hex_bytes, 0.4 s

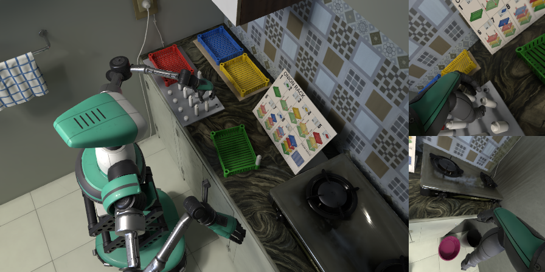R 59 1296 439, 0 100 1, 98 0 -20, 96, tips 15 -12 123, 21 106 124, 4 106 125, -13 107 122, -28 104 102. L -7 1473 1180, 0 100 1, -91 1 -42, 31, tips 15 -24 124, 24 -70 125, 6 -70 125, -10 -40 66, -21 -39 60. Base. Camera 2438, -1 84 54, 100 1 0

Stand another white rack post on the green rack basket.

8008008008008008000008008008008008008008008008008008008008008008008128089C2800800800D408027C58007FE83780080087D80080080080080F800804800800800
